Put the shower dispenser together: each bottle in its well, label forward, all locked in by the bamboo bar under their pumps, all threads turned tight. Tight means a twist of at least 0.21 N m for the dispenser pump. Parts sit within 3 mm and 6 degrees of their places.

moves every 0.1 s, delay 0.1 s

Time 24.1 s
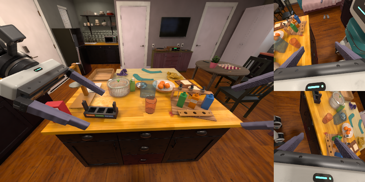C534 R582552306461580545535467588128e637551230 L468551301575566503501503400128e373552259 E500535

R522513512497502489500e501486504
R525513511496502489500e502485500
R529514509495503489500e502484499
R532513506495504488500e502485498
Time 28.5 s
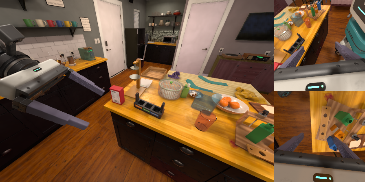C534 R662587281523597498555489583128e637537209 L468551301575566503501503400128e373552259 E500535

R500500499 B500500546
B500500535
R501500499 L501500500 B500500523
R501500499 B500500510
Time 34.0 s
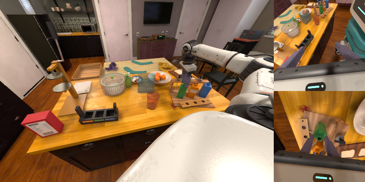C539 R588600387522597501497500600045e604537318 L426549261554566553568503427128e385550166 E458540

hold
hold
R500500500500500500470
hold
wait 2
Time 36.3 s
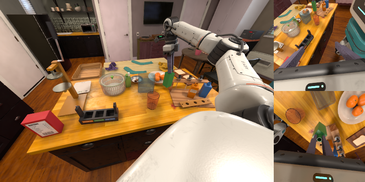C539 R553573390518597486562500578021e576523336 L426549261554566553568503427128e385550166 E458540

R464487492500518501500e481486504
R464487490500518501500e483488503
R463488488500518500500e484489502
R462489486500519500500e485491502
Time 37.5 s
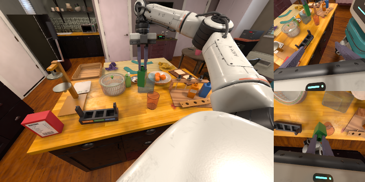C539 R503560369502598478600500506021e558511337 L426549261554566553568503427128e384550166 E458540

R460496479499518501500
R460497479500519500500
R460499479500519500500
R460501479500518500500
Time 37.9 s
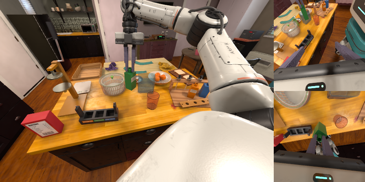C539 R485558359495598478598500479021e551508337 L426549261554566553568503427128e384550166 E458540

R460503479500518500500
R460505479500519501500
R461507480500519501500
R462510481500519500500
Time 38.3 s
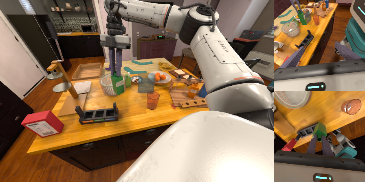C539 R468560350489598481588500452021e543506336 L426549261554566553568503427128e385550166 E458540

R461514481499518500500
R461518481499518501500
R463525481500518501500
R465532482500517500500
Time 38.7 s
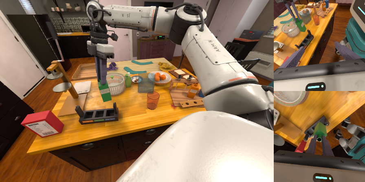C539 R451567342484597484572500430021e534507335 L426549261554566553568503427128e385550166 E458540

R472539486500514500500
R479542491500510500500
R489535495500506501500
R496524498
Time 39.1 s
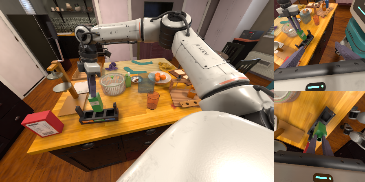C539 R440584336482598487558500418021e526512335 L426549261554566553568503427128e385550166 E458540

R499511500
R500503500
hold
hold
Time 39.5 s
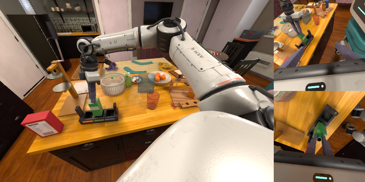C539 R439588336481597487557500418021e526513336 L426549261554566553568503427128e385550166 E458540

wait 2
R501504501
R501508501
R501512501
R500515500
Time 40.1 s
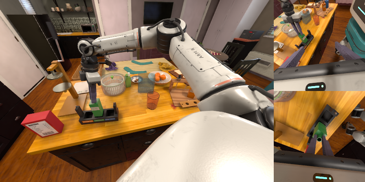C539 R440591336481597487557500418021e526514336 L426549261554566553568503427128e385550166 E458540

R500518500
R500518500
R500513500
R500507500
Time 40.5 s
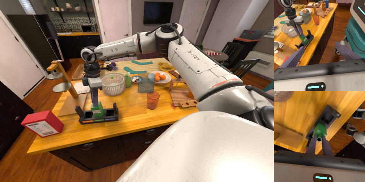C539 R440598336481597487557500418021e526517337 L426549261554566553568503427128e385550166 E458540

R500503500
hold
hold
R500501500500501500524
hold
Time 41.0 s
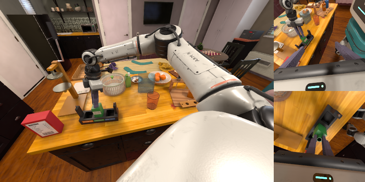C539 R440599336481597487557500418021e525518337 L426549261554566553568503427128e384550166 E458540

hold
hold
hold
hold
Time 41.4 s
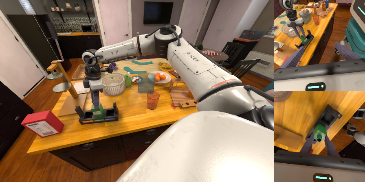C539 R440600336481597487556500417045e525518337 L426549261554566553568503427128e385550166 E458540

R500495500
R500487500
R505478501501499499500
R514472504501497498500
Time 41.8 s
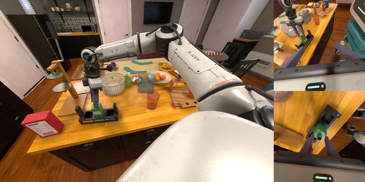C539 R440594336481598488556501417045e527515337 L426549261554566553568503427128e385550166 E458540

R528473507502495498500
R543480512502494497500
R552487515503493496500
R555492515503492495500e540493501
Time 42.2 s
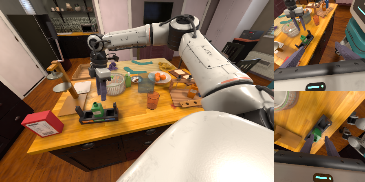C539 R457585341486599490563501423045e540511338 L426549261554566553568503427128e384550166 E458540

R555494515503491495500
R555496515504491495500
R556498516504492495500
R556498516504492495500
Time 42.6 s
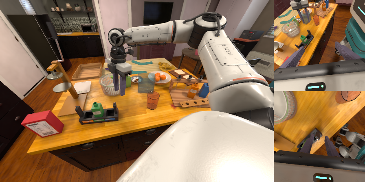C539 R481583348493600495573501431045e559511337 L426549261554566553568503427128e385550166 E458540

R555498516504491495500
R555498517504491495500
R555498517505491496500
R555498517505491496500e539515487
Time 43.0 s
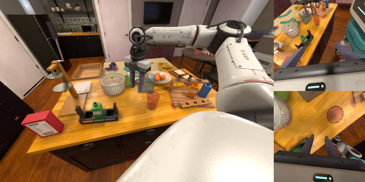C539 R505582355499600501581501442045e578517334 L426549261554566553568503427128e385550166 E458540

R555497517505491496500e537517485
R555497517505491496500
R555498517506491496500
R555498518506490496500
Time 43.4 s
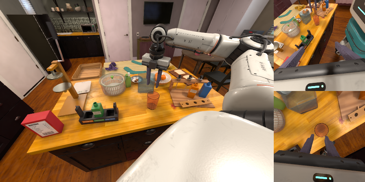C539 R529581362503600509589502454045e594528327 L426549261554566553568503427128e385550166 E458540

R555498518506490496500
R554498519506490496500
R554498519507490496500
R554499518507490496500
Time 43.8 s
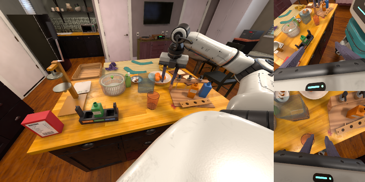C539 R552581370505598518595501468045e605543317 L426549261554566553568503427128e385550166 E458540

R555500518507490497500e517524475
R555501519507490498500e517516473
R555501519507490498500e517512471
R554501518508490498500
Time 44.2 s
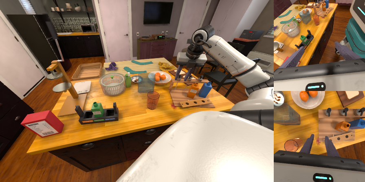C539 R575581378504596528599501483045e613551305 L426549261554566553568503427128e384550166 E458540

R553504518508491498500
R553506518507490498500
R551510517507490498500e505513482
R548514516507491499500e503514484
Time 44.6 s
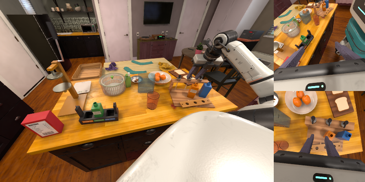C539 R598584386500592539600500498045e617557296 L426549261554566553568503427128e385550166 E458540

R537518513505493500500
R522518507503496499500
R509514503502498499500
hold
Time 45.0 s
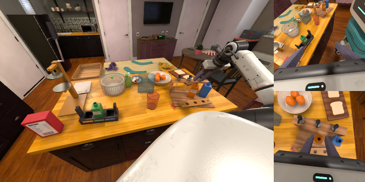C539 R610591389497590543600500506045e617560292 L426549261554566553568503427128e385550166 E458540

R500501500
hold
hold
R499505501
R499510501
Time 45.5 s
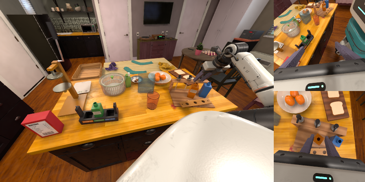C539 R610591390498590544600500506045e617560291 L426549261554566553568503427128e385550166 E458540

R499515501
R499517500e499507496
R499516500
R499511501
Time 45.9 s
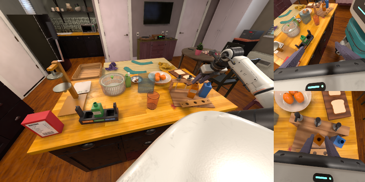C539 R609598390498590543600500506045e617562290 L426549261554566553568503427128e385550166 E458540

R500506500
hold
hold
hold
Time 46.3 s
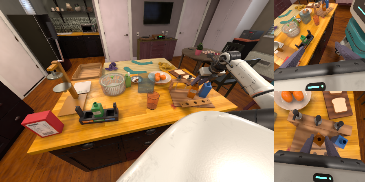C539 R609600390498590543600500506045e617562289 L426549261554566553568503427128e385550166 E458540

R500500500500500500470
hold
hold
hold
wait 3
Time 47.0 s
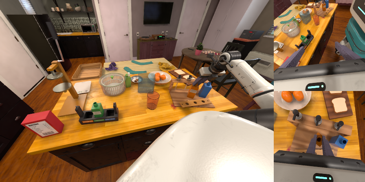C539 R609600390498590543600500506021e617562289 L426549261554566553568503427128e385550166 E458540

hold
R499496499500500500493
R497489498
R489479495501498500500
R478469490500497500500e500498503
R468467485500496500500e499498505
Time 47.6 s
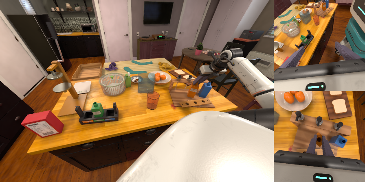C540 R606594388497590544600500507021e618561290 L426549261554566553568503427128e384550166 E458540

R460469482500494500500e500497503
R456473480500493500500e499496506
R455477479499494500500e498496509
R453479480499494501500e500490508
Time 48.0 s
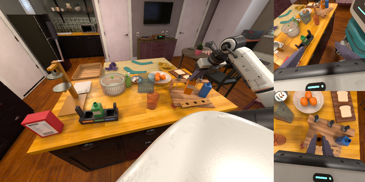C539 R589581380494590544599499515021e617560292 L426549261554566553568503427128e384550166 E458540

R452481480500494501500e501485508
R451483481500494500500e499485513
R450484482499494500500e495487520
R449486483499494501500e492486523
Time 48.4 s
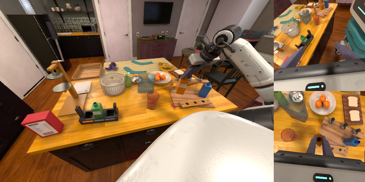C539 R568573371490590543597499524021e616554298 L426549261554566553568503427128e384550166 E458540

R449487484500494501500e490485525
R449488485500494500500
R448488486500494500500
R448489487500495501500
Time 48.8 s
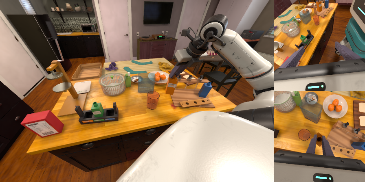C539 R546567364487590542595499532021e611545310 L426548261554566553568503427128e384550166 E458540

R448489487500495501500
R448490487499495501500
R448491487499495500500
R448491488500495500500
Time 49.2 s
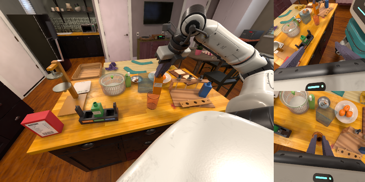C539 R523563358484590540592500539021e599533323 L426548261554566553568503427128e384550166 E458540

R447491488500495501500e464470524
R447492488500495501500
R448491489501495501500
R448493488500496501500
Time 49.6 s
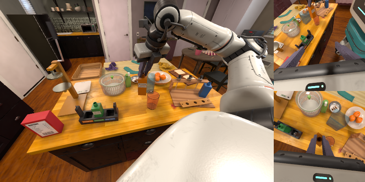C539 R500559353481590539589500545021e582521333 L426549261554566553568503427128e384550166 E458540

R447493488500496501500
R447493488500495500500
R447492489500495500500e453480506
R448493489500496501500e454482502
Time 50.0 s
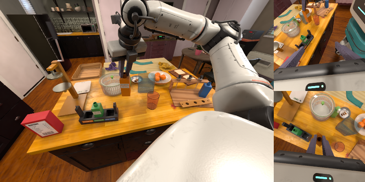C539 R477556348479590537586499551021e561512337 L426549261553566553568503427128e384550166 E458540

R447493489501496501500e455486500
R448495489501496501500e453489497
R447496489500496501500e453491494
R447498489500496501500
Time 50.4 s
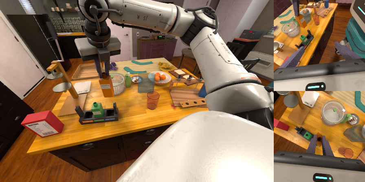C539 R454554343476590536583500556021e539507336 L426549261553566553568503427128e385550166 E458540

R447501489501497501500
R451509490501497501500
R458523491
R467536494500498501500
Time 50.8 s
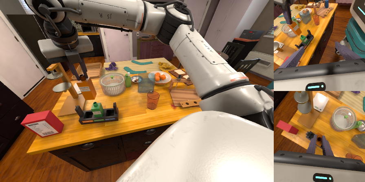C539 R432557338475590535580500559021e520508331 L426549261554566553568503427128e385550166 E458540

R478546497
R487550499
R493551499
R497543499
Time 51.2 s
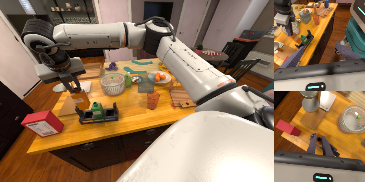C539 R423577336474590535580500560021e513517332 L426549261554566553568503427128e384550166 E458540

R499530500
R500517500
hold
hold
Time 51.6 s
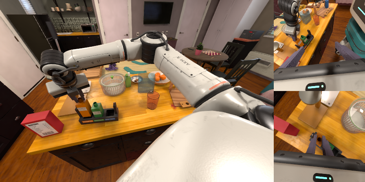C539 R422588336473590535580500560021e513522333 L426549261554566553568503427128e384550166 E458540

hold
hold
R500503501e501498500
R500508501
R500512500
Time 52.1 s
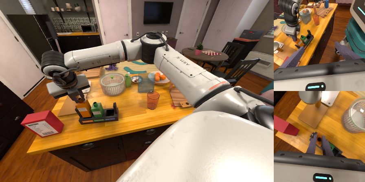C539 R423589336473590535580500560021e513522333 L426549261554566553568503427128e385550166 E458540

R500515500
R500517500
R500517500
R500512500
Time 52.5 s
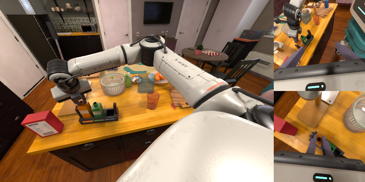C539 R422596336473590535580500560021e512525333 L426549261554566553568503427128e385550166 E458540

R500507500
hold
hold
hold
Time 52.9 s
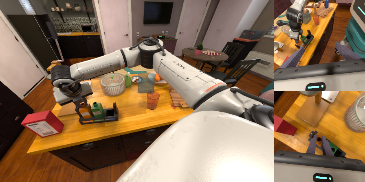C539 R422599336473590535580500560021e512526333 L426549261554566553568503427128e385550166 E458540

R500500500500501500514
hold
hold
hold
hold
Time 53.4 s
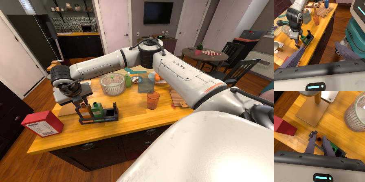C539 R422599336474590535580500560035e512526333 L426549261554566553568503427128e385550166 E458540

hold
R500496500
R500488500
R505479501
R513474503
